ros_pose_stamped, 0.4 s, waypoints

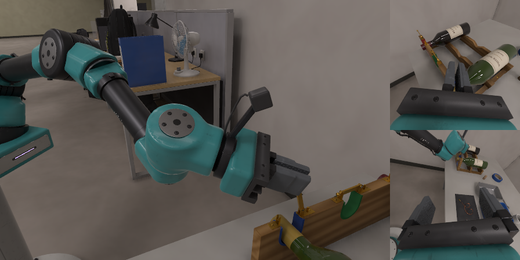R 507 -284 265, 80 50 -33, 60 -67 44, 94. L 979 -42 179, 95 14 -29, 8 -97 -22, 6. Camera 946 -373 407, -31 85 -43, 94 33 -3
right_pose: {position: {x: 0.5072, y: -0.2840, z: 0.2646}, orientation: {x: -0.706, y: -0.405, z: -0.580, w: 0.024}}
right_gripper: {position: 0.0940}
left_pose: {position: {x: 0.9791, y: -0.0421, z: 0.1787}, orientation: {x: -0.802, y: 0.035, z: -0.585, w: 0.115}}
left_gripper: {position: 0.0063}

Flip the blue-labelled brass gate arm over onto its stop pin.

right_pose: {position: {x: 0.5075, y: -0.2840, z: 0.2644}, orientation: {x: -0.706, y: -0.405, z: -0.580, w: 0.024}}
left_pose: {position: {x: 0.9977, y: -0.0205, z: 0.1802}, orientation: {x: -0.804, y: -0.049, z: -0.593, w: -0.014}}
left_gripper: {position: 0.0049}
